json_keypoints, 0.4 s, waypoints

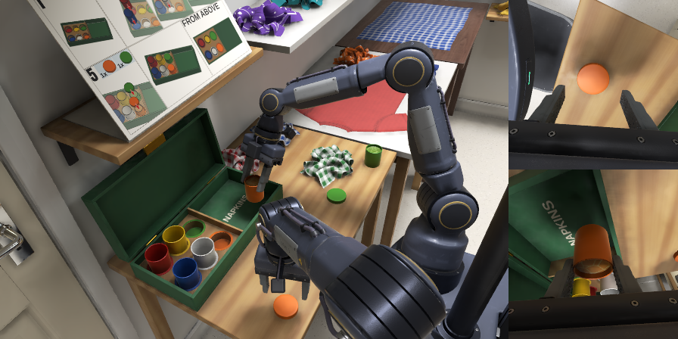R 520 -82 126, 13 45 -88, -96 27 0, 49. L 318 141 72, 0 0 -100, 97 26 0, 75. Base. Camera 94 556 802, 42 -65 -64, -87 -49 -8
{"right": {"points": [504.9, -136.1, 231.8, 553.4, -91.2, 125.8, 486.9, -72.5, 125.8]}, "left": {"points": [317.4, 141.2, 192.1, 363.3, 153.7, 72.2, 272.0, 129.0, 72.0]}, "base": [0.0, 0.0, 0.000]}

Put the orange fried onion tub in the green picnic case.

{"right": {"points": [529.6, 4.7, 220.3, 574.2, 53.3, 114.7, 509.4, 66.8, 114.3]}, "left": {"points": [317.4, 141.6, 192.0, 363.3, 154.2, 72.2, 272.0, 129.4, 71.9]}, "base": [-0.2, -0.1, 0.000]}
